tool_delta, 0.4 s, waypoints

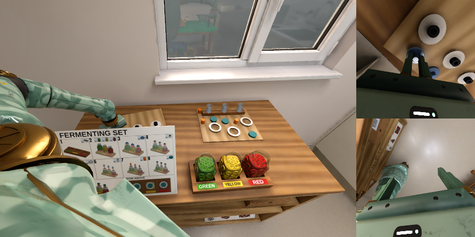R 546 409 -86, 0 100 0, 81 0 -59, 110. L -312 599 453, 1 100 0, 65 -1 76, 16. Base. Head 36 45. Camera 644, 0 71 71, 100 0 0

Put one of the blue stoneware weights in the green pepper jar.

R500500500 L470558448500500511491 B500500500
